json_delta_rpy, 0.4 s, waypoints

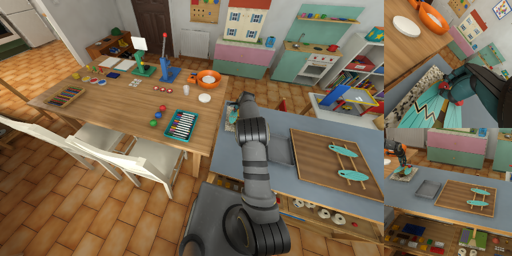R 679 100 60, 1 0 -100, 100 2 1, 14, tips 16 28 103, 18 55 106, 4 53 106. Base. Camera 13 183 671, 57 19 -80, 32 -95 0

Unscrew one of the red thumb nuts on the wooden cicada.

{"arm": {"position": {"x": -55.7, "y": -11.6, "z": -1.0}, "rotation": {"roll": 0.1, "pitch": 1.1, "yaw": 3.2}, "grip": 0.01, "thumb": {"thumb_x": -0.5, "thumb_y": 29.9, "thumb_z": -16.0}, "index": {"index_x": -1.8, "index_y": -29.2, "index_z": -13.8}, "middle": {"middle_x": -0.2, "middle_y": -17.9, "middle_z": -8.8}}, "base": {"forward": -0.1, "left": 0.7, "turn_left": 0.0}}
